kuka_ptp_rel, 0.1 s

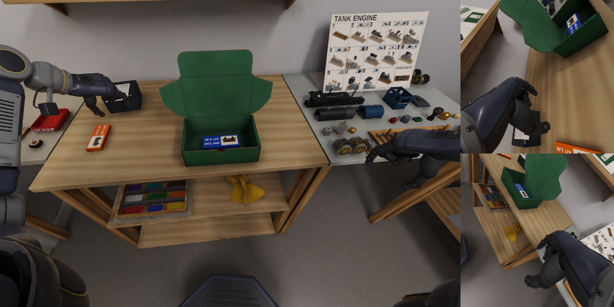R joints 84 68 -48 111 96 -101 -18, 369 -331 961, 0 1 -100, 77 64 0, 44, tips 15 6 124, 15 87 125, 6 43 74, -10 40 66, -21 39 60. L joints 60 71 -45 71 82 -84 -62, 580 400 944, 33 9 -94, -57 81 -12, 45, tips 15 -6 124, 15 -87 125, 6 -44 74, -10 -40 66, -22 -39 59. Torso joints 454. Base. Camera 111 6 1311, 64 4 -77, 6 -100 0

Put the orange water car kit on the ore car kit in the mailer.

R: PTP_REL {A1 -0.07, A2 0.03, A3 -0.03, A4 -0.01, A5 -0.04, A6 0.03, A7 0.05}
L: PTP_REL {A1 -0.04, A2 0.00, A3 0.00, A4 -0.13, A5 0.00, A6 0.02, A7 -0.08}
L: GRIP(44.2)
